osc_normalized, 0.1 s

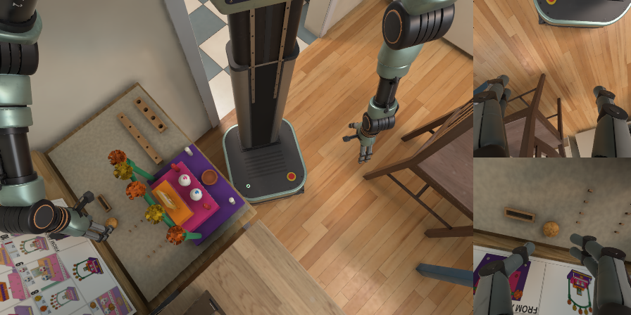R 281 -578 874, 2 -1 -100, 68 73 1, 54, tips 0 -36 146, 12 35 147, -12 35 147. L 144 333 625, -3 12 -99, -100 1 4, 126, tips 0 75 145, 12 -74 147, -12 -74 147. Base. Camera 408 -146 1592, -31 0 -95, 21 98 -7

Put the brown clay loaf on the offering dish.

[-0.008, -0.005, -0.021, 0.002, 0.003, -0.007, 0.14, 0.000, 0.000, 0.000, 0.000, 0.000, 0.000, 0.000, 0.000, 0.000, 0.000, 0.000, 0.000, 0.000, 0.000, 0.000, -1.00, 0.000, 0.000, 0.000, 0.000, 0.000, 0.000, 0.000, 0.000, 0.000, 0.000, 0.000, 0.000]
